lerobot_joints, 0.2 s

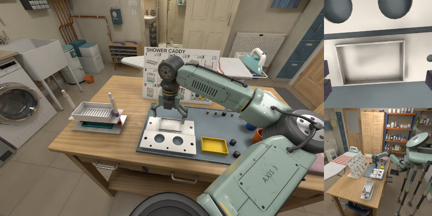R joints 55 100 -76 117 106 -98 -111, 639 37 61, 0 0 -100, 8 100 0, 120. Torso joints 607. Base. Head 8 42. Camera 238 12 493, 73 10 -68, 14 -99 0
{"j1.pos": 55.2, "j2.pos": 100.4, "j3.pos": -75.7, "j4.pos": 117.4, "j5.pos": 105.9, "j6.pos": -97.6, "j7.pos": -110.5, "grip.pos": 100, "t1.pos": 607.2, "forward.pos": 0.0, "left.pos": 0.0, "turn_left.pos": 0.0, "pan.pos": 8.1, "tilt.pos": 42.5}

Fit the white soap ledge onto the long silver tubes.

{"j1.pos": 56.6, "j2.pos": 100.0, "j3.pos": -76.8, "j4.pos": 118.0, "j5.pos": 105.1, "j6.pos": -96.7, "j7.pos": -115.2, "grip.pos": 100, "t1.pos": 606.6, "forward.pos": 0.0, "left.pos": 0.0, "turn_left.pos": 0.0, "pan.pos": 8.1, "tilt.pos": 42.4}
